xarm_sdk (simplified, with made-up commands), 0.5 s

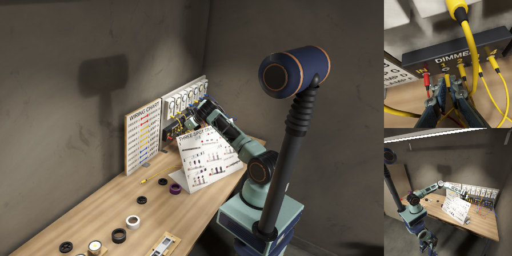R 744 -281 108, 60 16 -78, 24 -97 -1, 10. Base. Camera -340 906 1036, 56 -68 -48, -73 -68 10
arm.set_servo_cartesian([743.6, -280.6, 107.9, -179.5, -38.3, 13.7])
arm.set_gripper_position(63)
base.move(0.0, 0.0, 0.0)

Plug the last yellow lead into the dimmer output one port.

arm.set_servo_cartesian([750.7, -278.6, 110.3, -179.9, -38.0, 13.5])
arm.set_gripper_position(0)
base.move(0.0, 0.1, 0.0)
